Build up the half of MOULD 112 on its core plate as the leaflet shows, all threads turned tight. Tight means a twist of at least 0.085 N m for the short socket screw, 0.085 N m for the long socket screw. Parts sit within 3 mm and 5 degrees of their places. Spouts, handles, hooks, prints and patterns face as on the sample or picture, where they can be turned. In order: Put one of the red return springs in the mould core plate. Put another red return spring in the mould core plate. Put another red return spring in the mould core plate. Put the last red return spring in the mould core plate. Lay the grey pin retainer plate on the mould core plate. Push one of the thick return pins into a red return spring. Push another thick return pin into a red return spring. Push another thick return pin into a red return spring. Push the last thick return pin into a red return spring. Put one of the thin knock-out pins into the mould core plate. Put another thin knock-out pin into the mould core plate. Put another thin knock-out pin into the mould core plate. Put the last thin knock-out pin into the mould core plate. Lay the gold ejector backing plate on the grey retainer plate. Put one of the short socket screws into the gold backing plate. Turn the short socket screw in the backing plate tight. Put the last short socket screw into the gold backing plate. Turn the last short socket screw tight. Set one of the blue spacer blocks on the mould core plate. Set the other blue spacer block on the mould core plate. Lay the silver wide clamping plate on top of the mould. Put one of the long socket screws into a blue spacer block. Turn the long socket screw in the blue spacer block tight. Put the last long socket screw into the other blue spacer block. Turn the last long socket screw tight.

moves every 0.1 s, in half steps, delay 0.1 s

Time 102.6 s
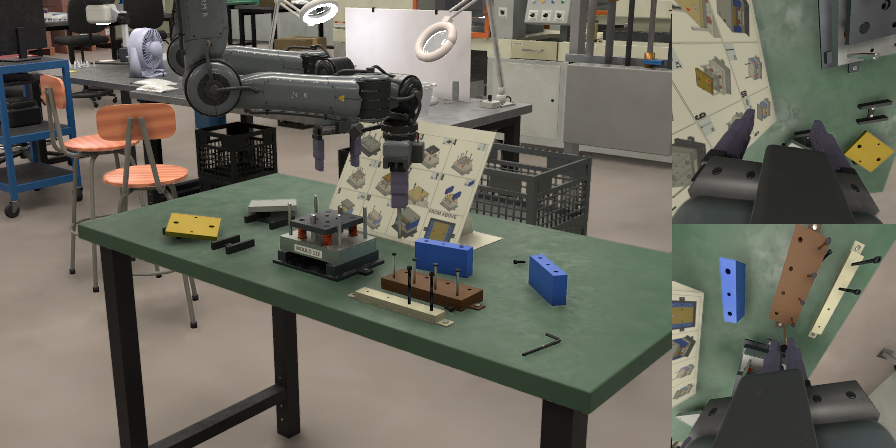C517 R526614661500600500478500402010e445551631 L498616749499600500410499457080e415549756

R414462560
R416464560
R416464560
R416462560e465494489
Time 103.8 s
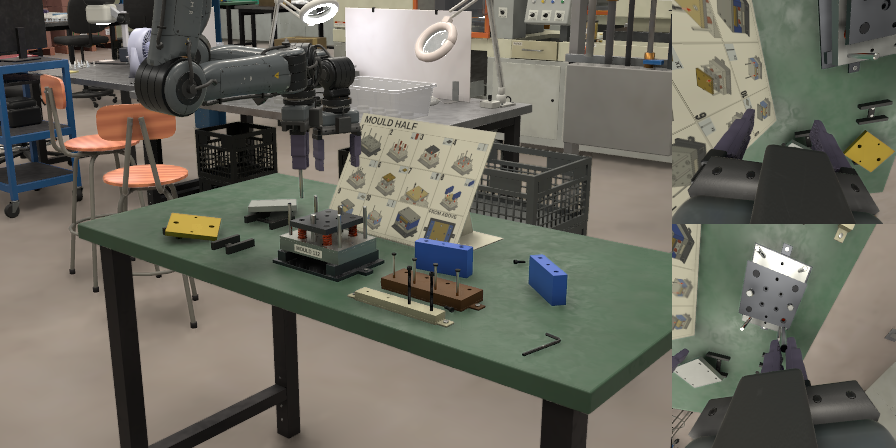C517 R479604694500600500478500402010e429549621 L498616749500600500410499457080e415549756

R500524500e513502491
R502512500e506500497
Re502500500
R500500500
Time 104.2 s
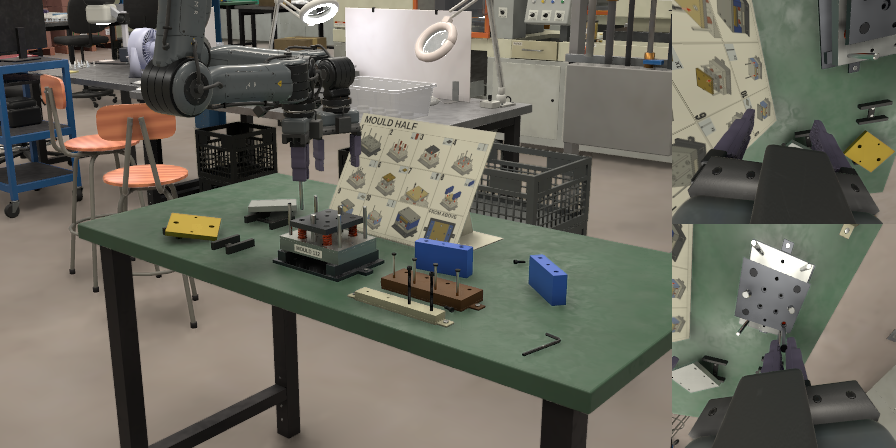C517 R479609694500600500478500402010e432549619 L498616749500600500410499457080e415549756

hold
hold
R500508500
R500518500
R500524498
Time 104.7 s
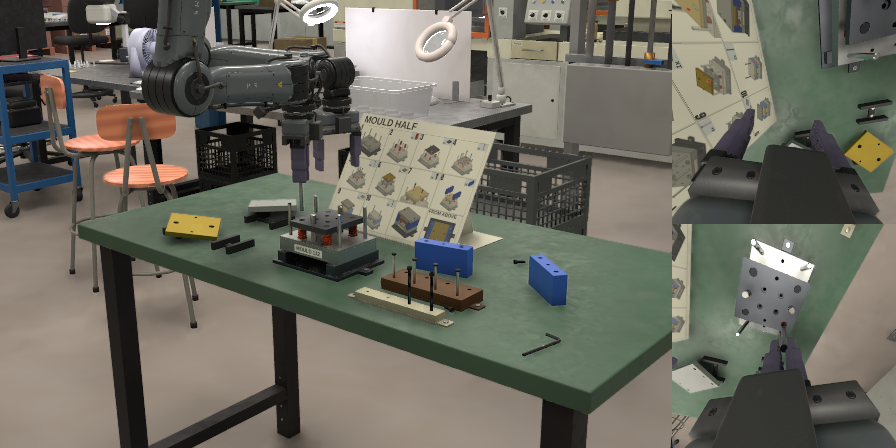C517 R479610694500600500478500402010e432549619 L498616749500600500410499457080e415549756

R500528498
R502522500
R500512500
R498508500
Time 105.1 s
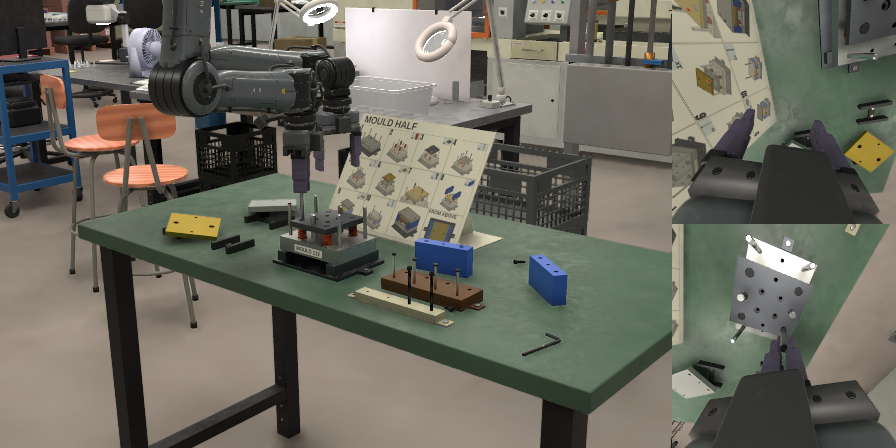C517 R479616694500600500478500402010e435549617 L498616749500600500410500457080e415549756

R500508500
hold
hold
hold
R500508500
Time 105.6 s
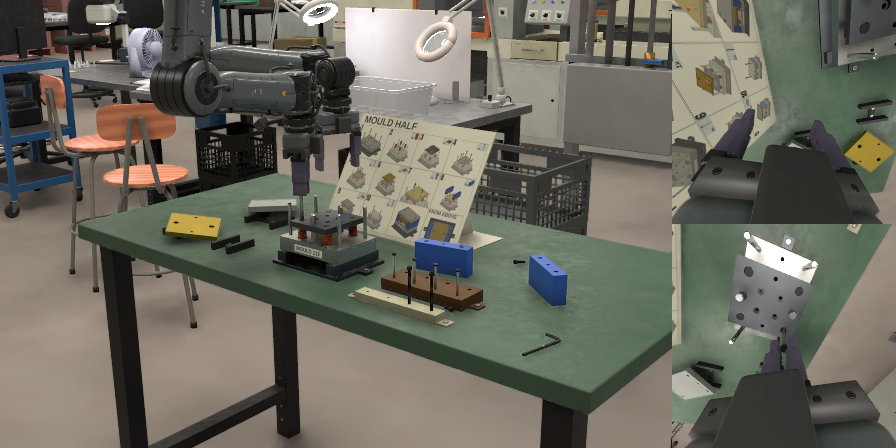C517 R479617694500600500478500402010e436549617 L498616749500600500410499457080e415549756

R502518500
R502528500
R500536500
R500542500
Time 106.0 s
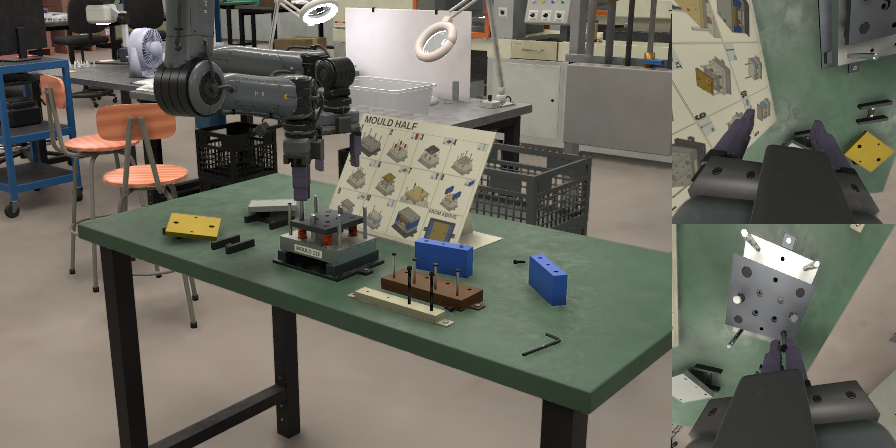C517 R479621694500600500478500402010e438549617 L498616749500600500410499457080e415549756

R500540500
R500532500
R500524500500500500510
R500512500500500500505
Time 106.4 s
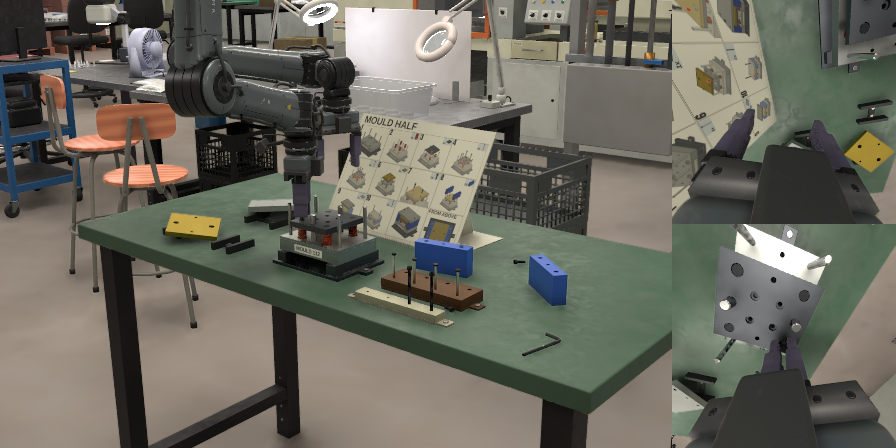C517 R479629694500600500478500402010e443550616 L498616749500600500410499457080e415549756

hold
R500500500
hold
hold
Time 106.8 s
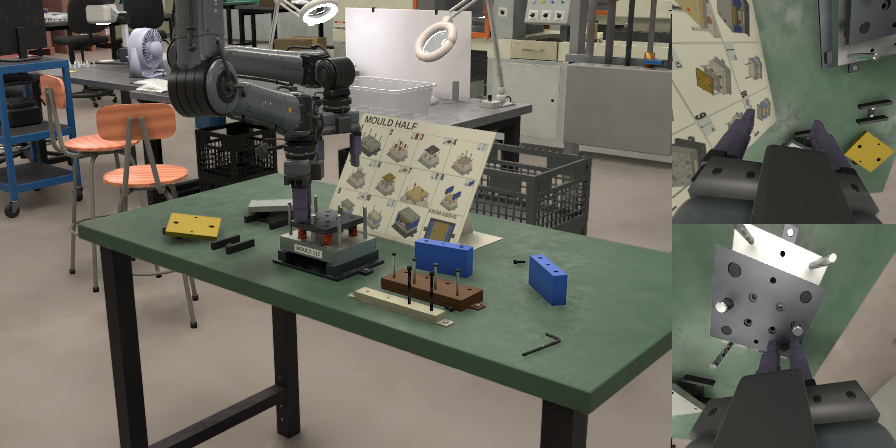C517 R479631694500600500478500402015e443550616 L498616749500600500410499457080e415549756

hold
hold
hold
R500490500
R500478500
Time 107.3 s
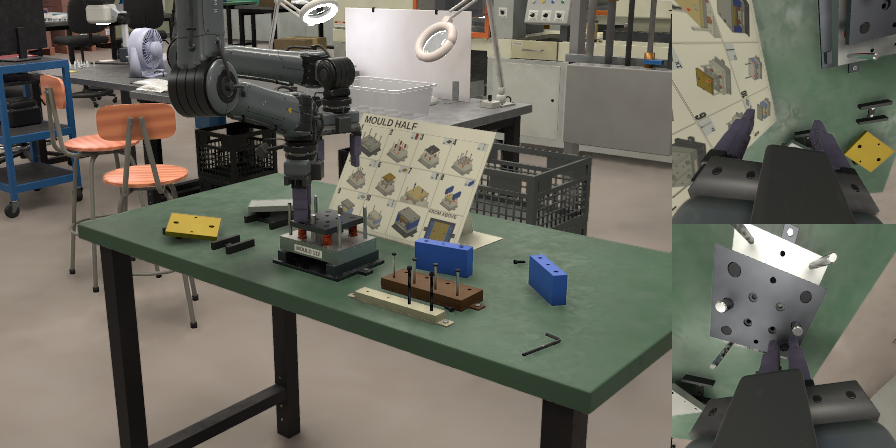C517 R479631694500600500478500402015e443550616 L498616749500600500410499457080e415549756

R500462500
R498446500
R500438500
R500442500
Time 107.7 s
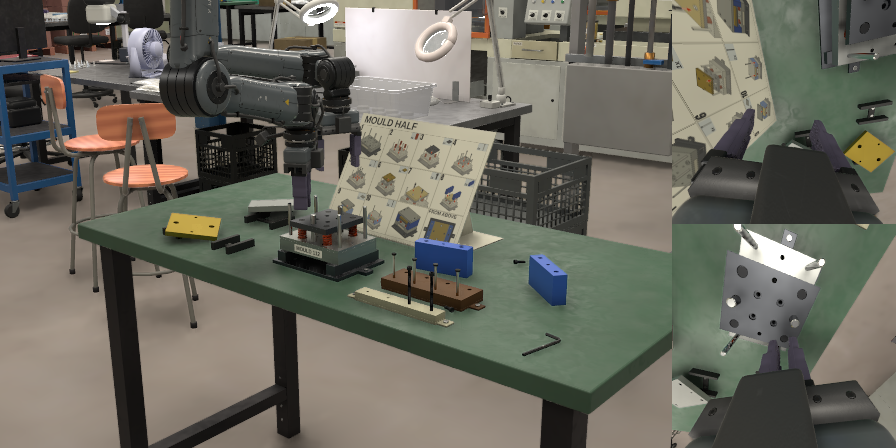C517 R479622694500600500478500402015e439549616 L498616749500600500410499457080e415549756

R500458500
R500474500
R500488500
hold
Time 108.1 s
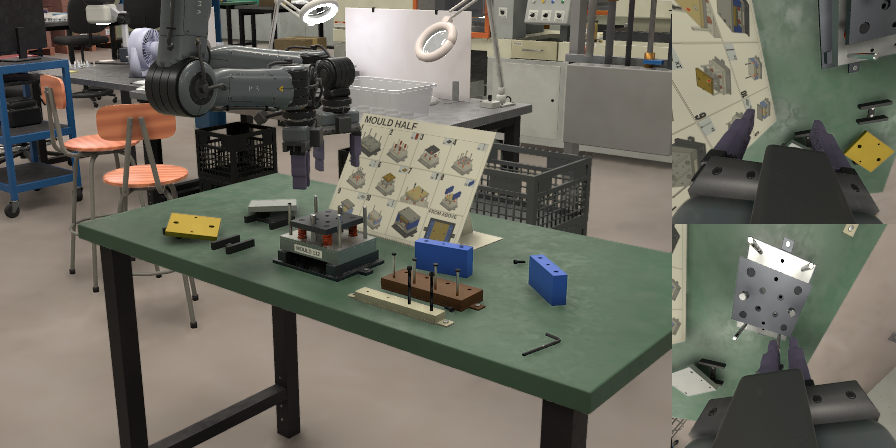C517 R479613694500600500478500402015e434549618 L498616749500600500410499457080e415549756

hold
hold
R508500499
R523500494500500498500
R546500486
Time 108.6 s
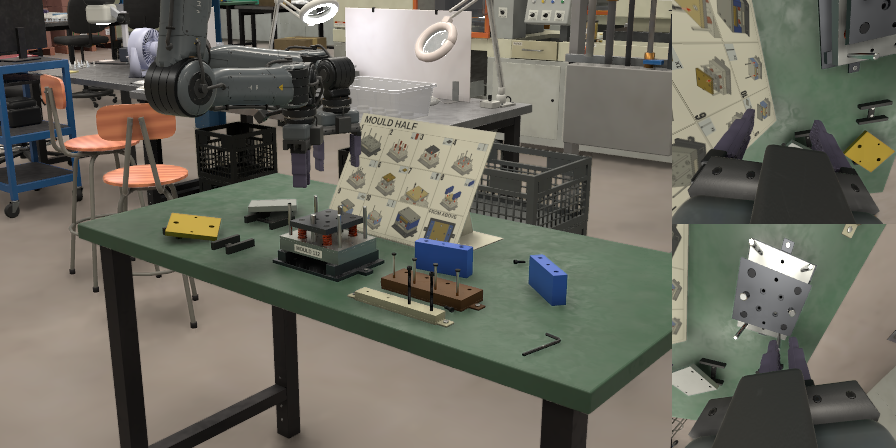C517 R480612694500600500478500402015e434549618 L497616749500600500410499457080e415549756

R567500476
R582500466498500498500
R591500453e511504513
R596498439e509502513
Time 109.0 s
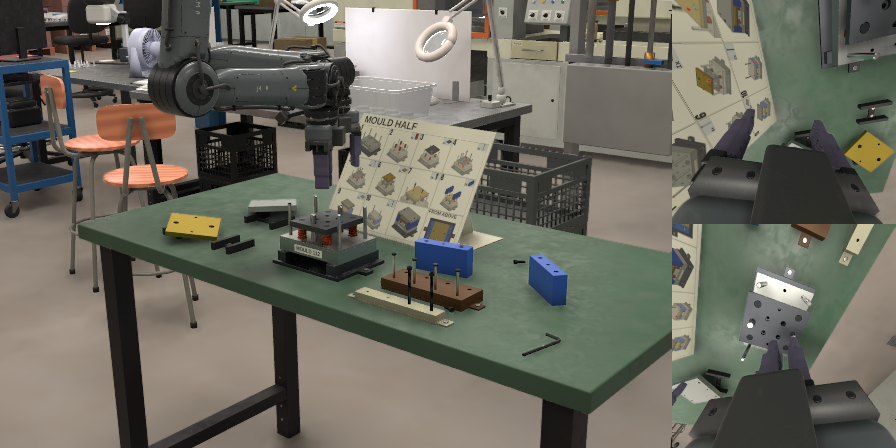C517 R493612689501600499478500402015e435550622 L497616749500600500410499457080e415549756

R591500430e508502517
R584502424
R570502420
R556504421500500500500
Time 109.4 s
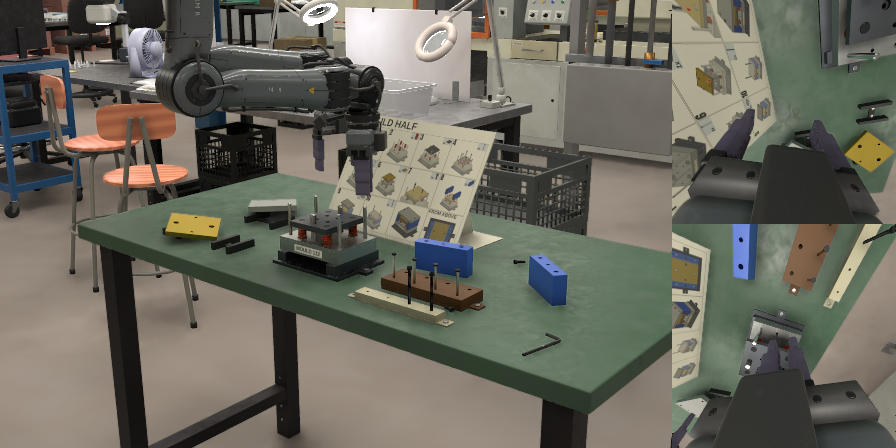C517 R513612674501600499478500402015e436551626 L498616749500600500410500457080e415549756

R543504430
R530504443500500502500
R518504456
R510502475
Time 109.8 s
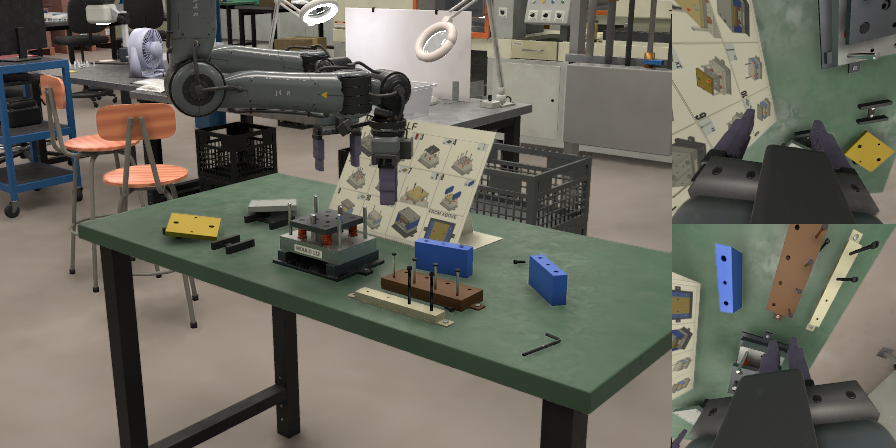C517 R523613658500600500478500402015e438551630 L498616749500600500410499457080e415549756

R503500490
hold
R500500500
hold
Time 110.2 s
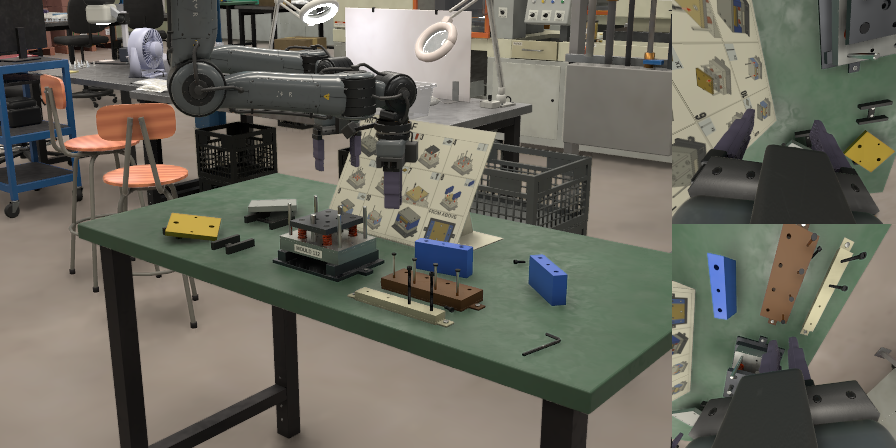C517 R524613655500600500478500402015e438551630 L498616749500600500410499457080e415549756

R500502500500500500508
R500508500
R500518500
R500534500
R500550500
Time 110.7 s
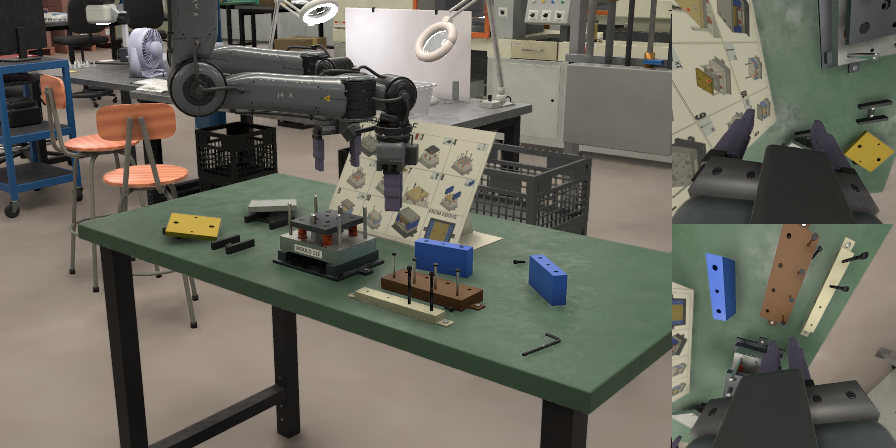C517 R525615655500600500478500402015e439551630 L498616749500600500410499457080e415549756

R500558500
R500558500
R500542500
R500526500
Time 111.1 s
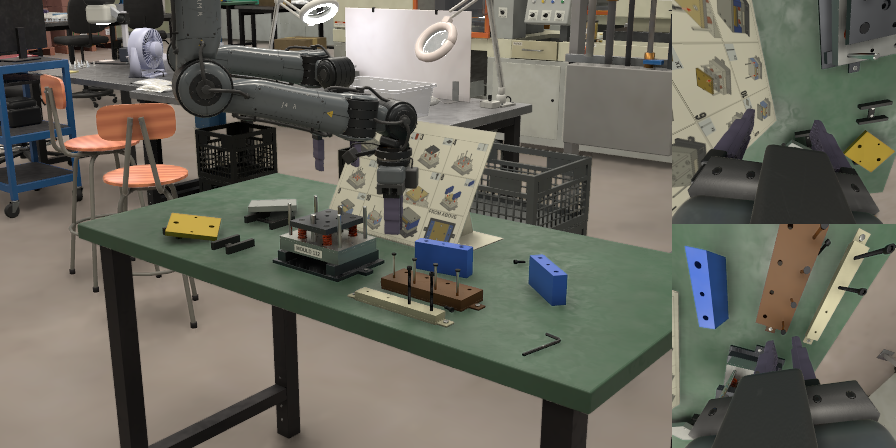C517 R525628655500600500478499402023e441551628 L498616749500600500410499457080e415549756

R498512500
hold
R500500500
hold
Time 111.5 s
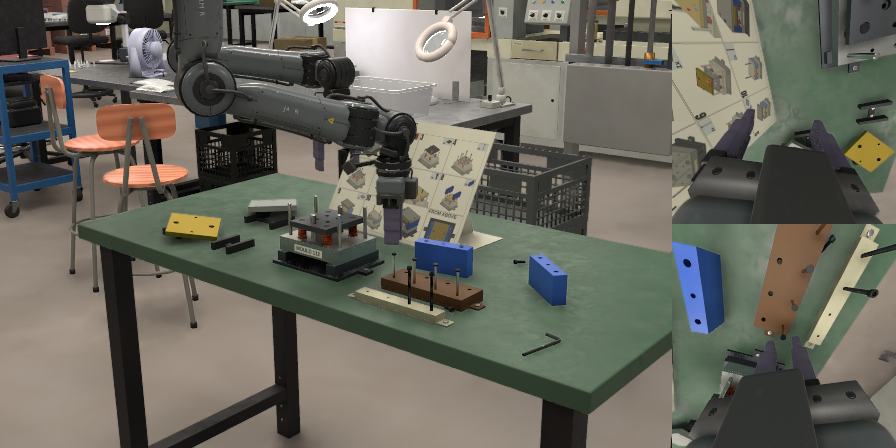C517 R525631655500600500478500402023e442551628 L498616749500600500410499457080e415549756

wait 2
R500508500502500500492
R500516500
R502522502
R504526502
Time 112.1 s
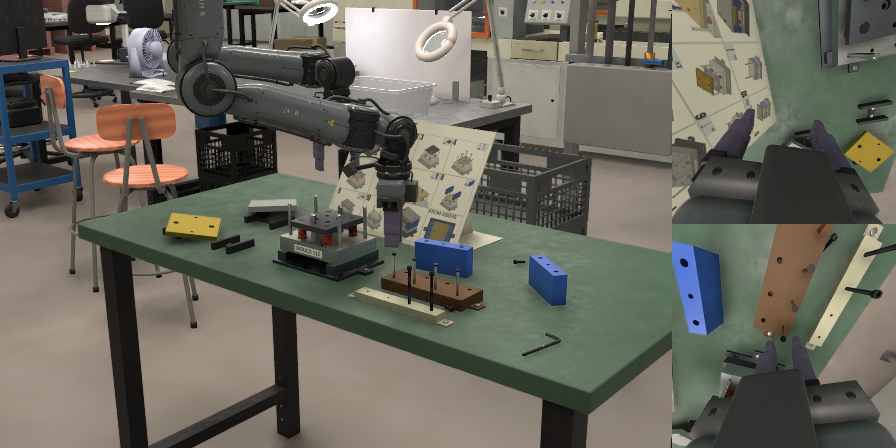C517 R524633655500600501478500402023e443551628 L498616749500600500410499457080e415549756

R502524500
R500518500
R500510500
hold
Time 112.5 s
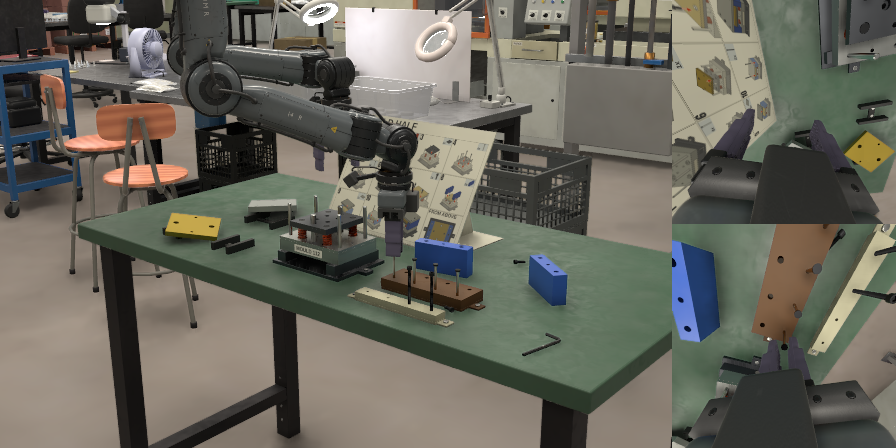C517 R525638655500600500478500402015e445551628 L498616749500600500410499457080e415549756

hold
R500500500500500500484
hold
hold
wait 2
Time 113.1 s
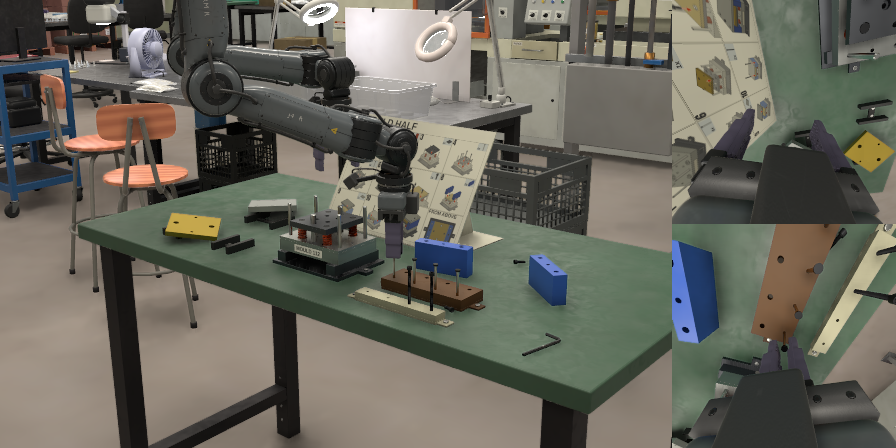C517 R525638655500600501478500402009e445551628 L498616749500600500410499457080e415549756

hold
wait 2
R500486500
R500470500
R496458504
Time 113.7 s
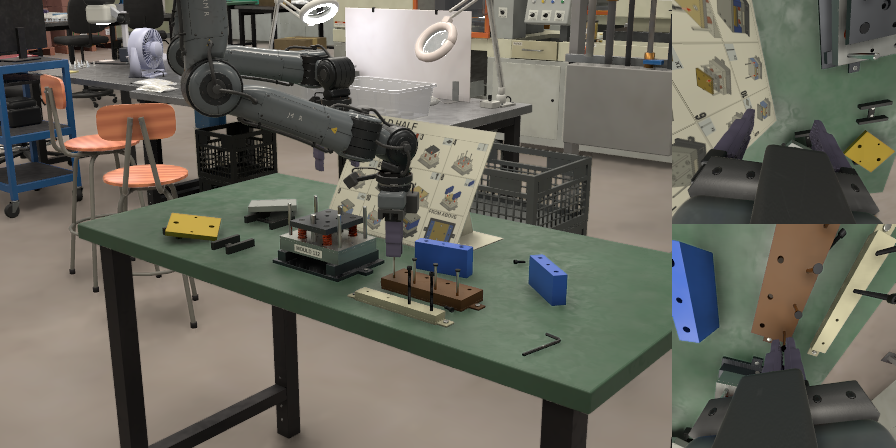C517 R525637655500600501478501402008e445551628 L498616749500600500410499457080e415549756

R489450513
R471446531
R453448548
R442448561
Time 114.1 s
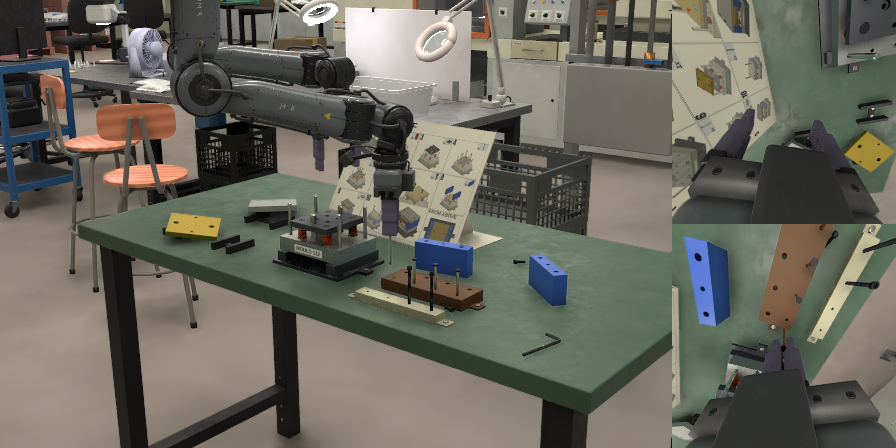C517 R522626659500600501478501402008e439551628 L498616749500600500410499457080e415549756

R439444564
R437442566
R437444566
R437444566
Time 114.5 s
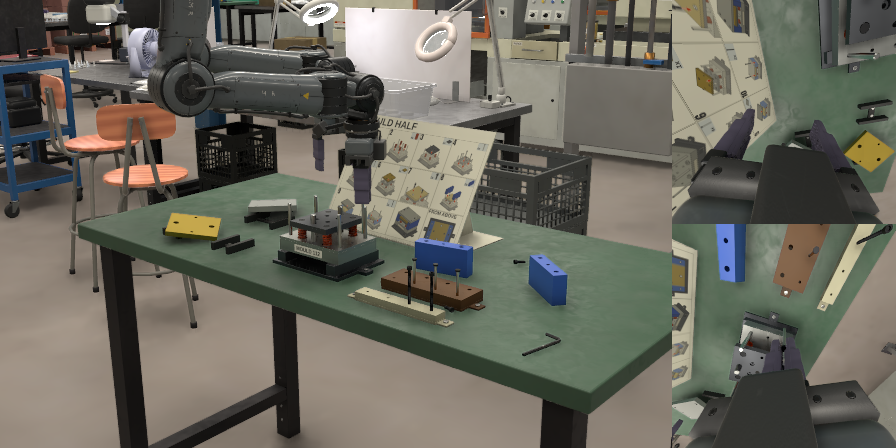C517 R509614672500600500478500402008e432550625 L498616749499600500410499457080e415549756

R442448563500500500500
R451464551
R462484541
R475512526
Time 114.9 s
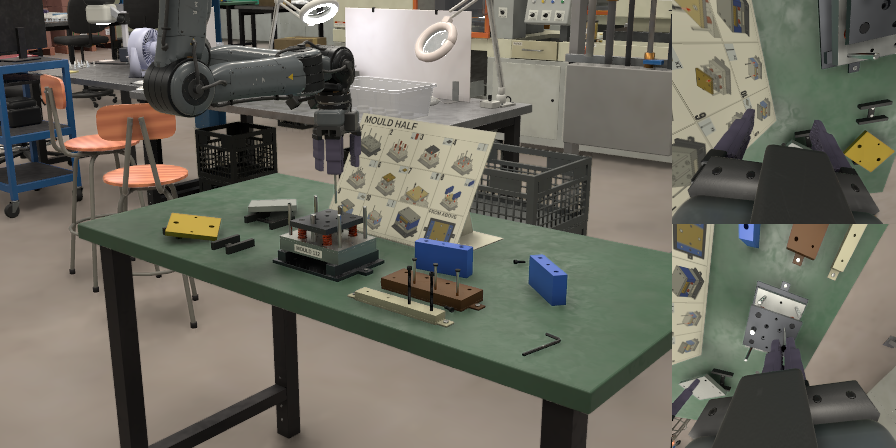C517 R496603686501600500478500402008e433550620 L498616749499600500410499457080e415549756

R489532513
R497532506
R500522502
hold
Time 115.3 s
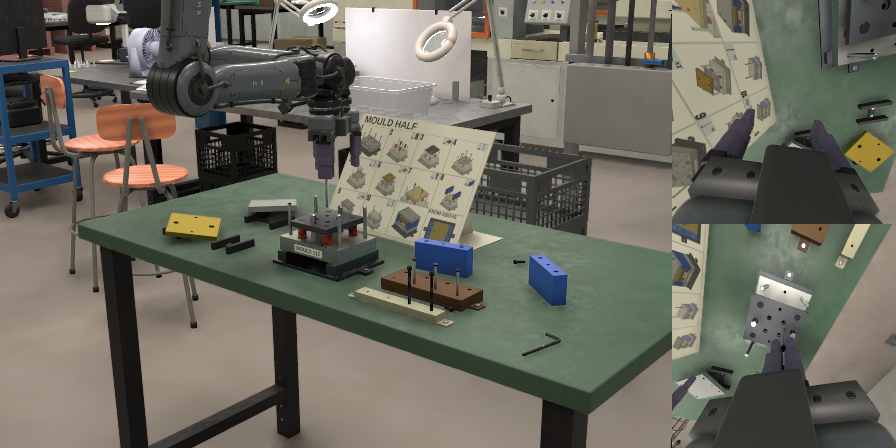C517 R492608690500600500478500402008e434550620 L498616749500600500410499457080e415549756

hold
hold
R502510500
R500520500
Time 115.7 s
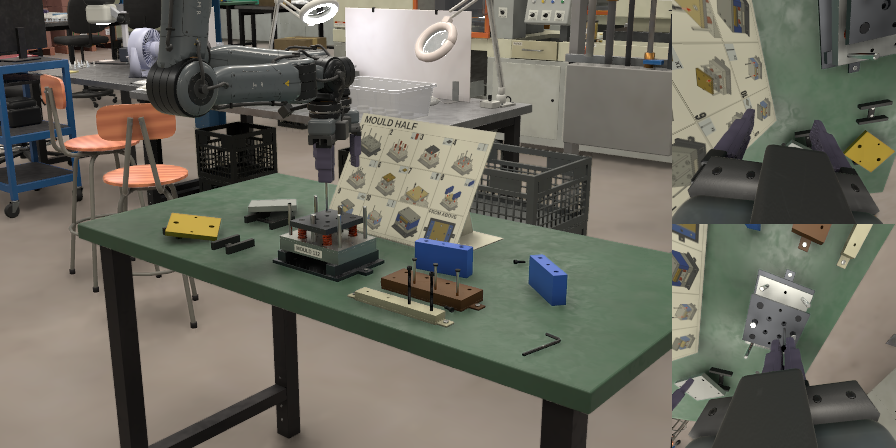C517 R492609690500600500478500402008e434550620 L498616749500600500410499457080e415549756

R500526500
R500528500
R500522500
R500514500
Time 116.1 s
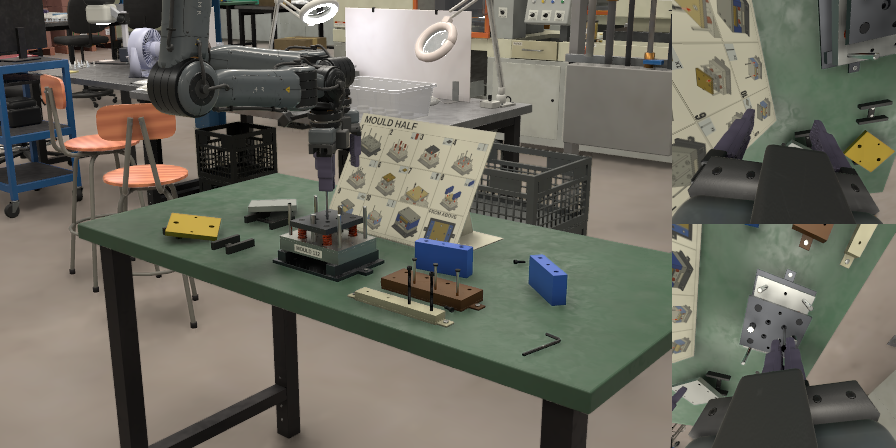C517 R492614690500600500478500402008e434550620 L498616749500600500410499457080e415549756

R500510500
R500508500
hold
hold
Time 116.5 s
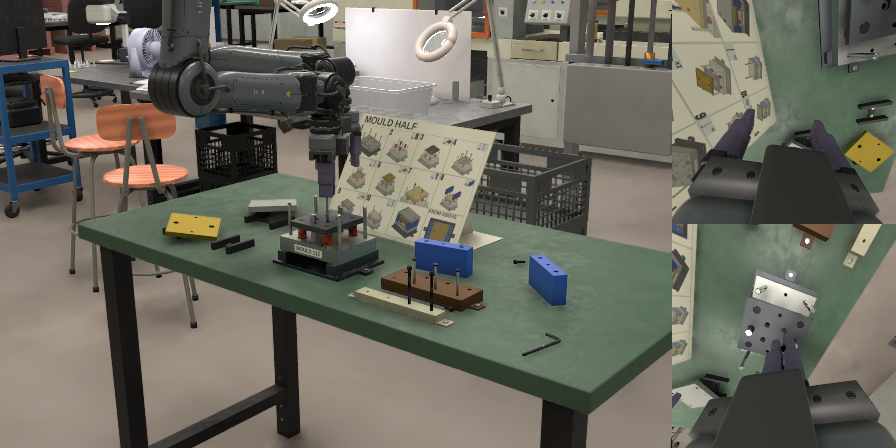C517 R492617690500600500478500402008e435550621 L498616749500600500410499457080e415549756

hold
R500508500
R500518500
R500528500
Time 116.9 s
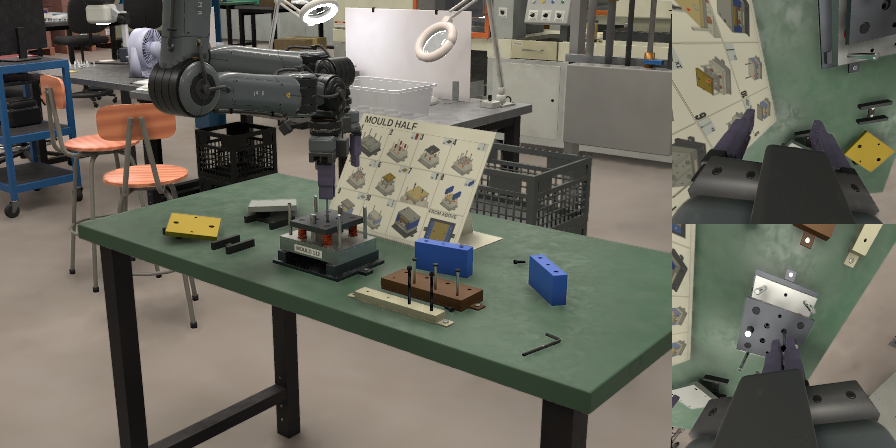C517 R492618690500600500478500402008e435550621 L498616749500600500410499457080e415549756

R500536500
R500540500
R500540500
R500532500
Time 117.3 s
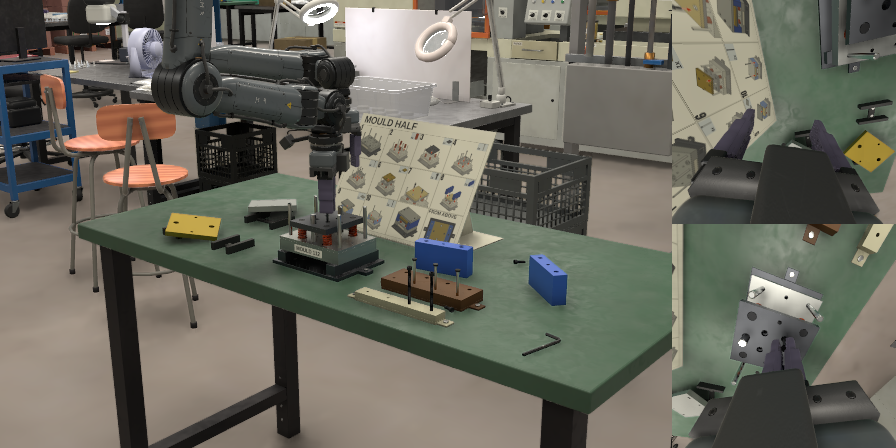C517 R492627690500600500478500402008e436550622 L498616749500600500410499457080e415549756

R500522500500500500510
R500510500500500500506
R500502500
hold
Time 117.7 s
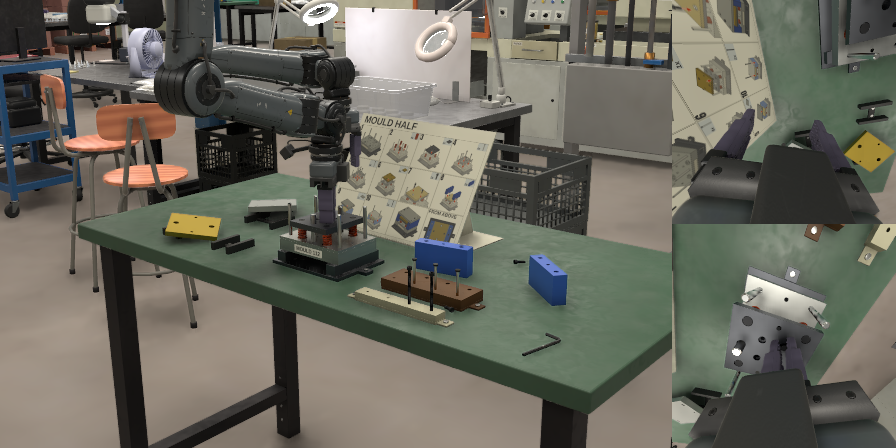C517 R492631690500600500478500402017e436550623 L498616749500600500410499457080e415549756

hold
hold
hold
hold
R500486500
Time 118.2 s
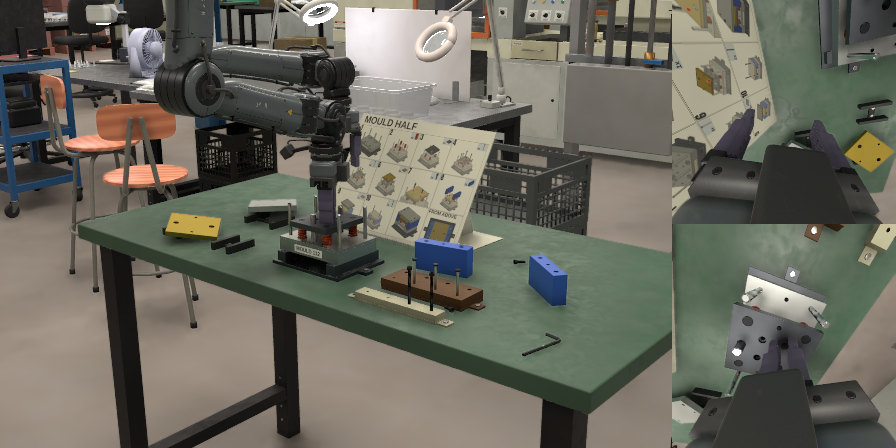C517 R492631690500600500478500402014e436550623 L498616749500600500410499457080e415549756

R502470498
R509452493
R516442481500500500510
R532456465
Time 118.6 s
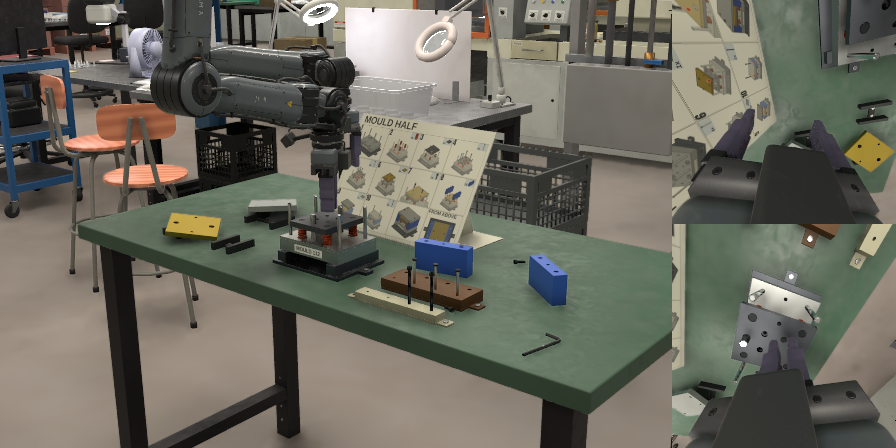C517 R494622689500600500478500402014e435550622 L498616749500600500410499457080e415549756

R549482449
R564506436
R569522428
R570528424
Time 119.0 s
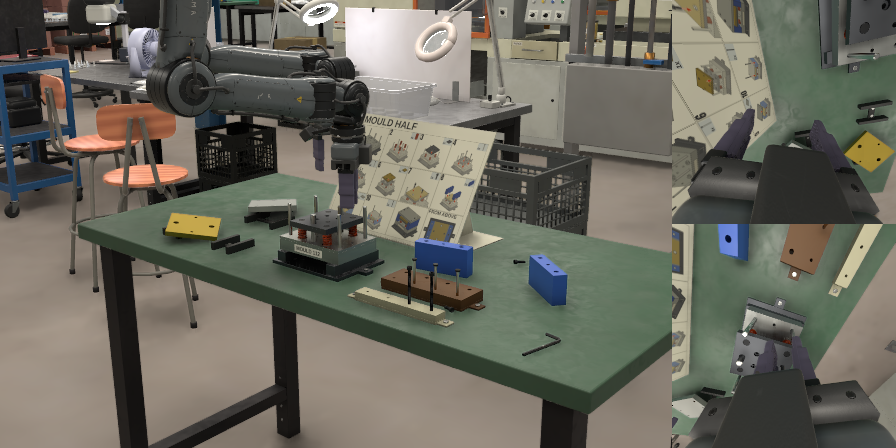C517 R505620676500600500478500402024e433550623 L498616749500600500410499457080e415549756

R572528425
R571528427
R573526427
R569524430e552502499
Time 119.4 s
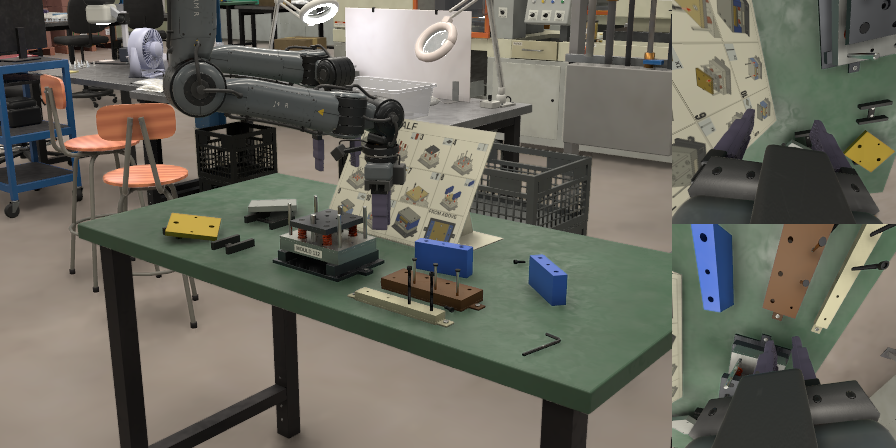C517 R521626660500600501478500402024e438551628 L498616749500600500410500457080e415549756

R560522438
R545516452
R527510472
R511506487
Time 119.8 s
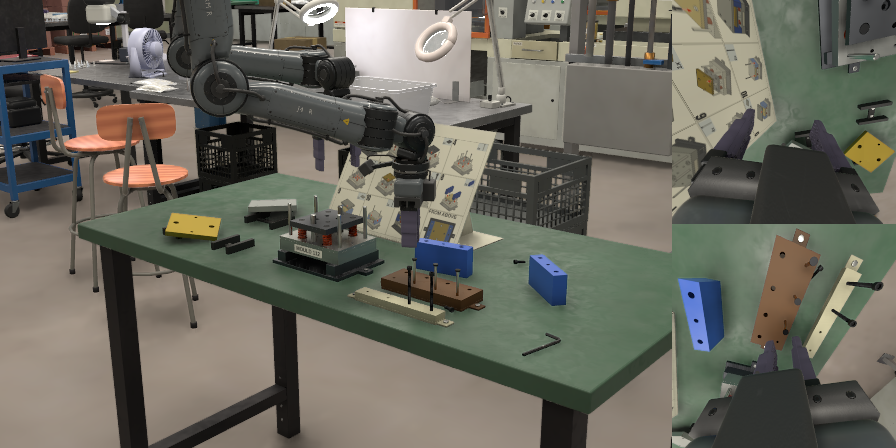C517 R533631648500600501478501402024e448551628 L498616749500600500410500457080e415549756

hold
R500500500
hold
hold
R500506500500500500492
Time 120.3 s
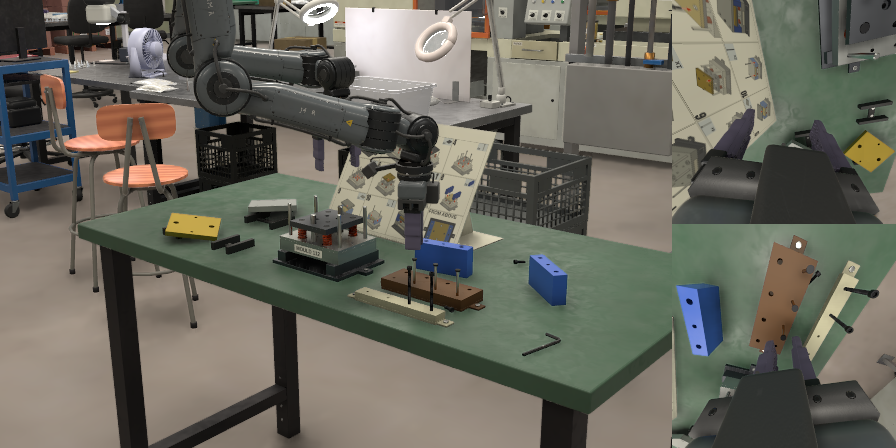C517 R534631646500600500478500402024e450551627 L498616749500600500410499457080e415549756

R500516502
R502524502
R502528500
R502524500
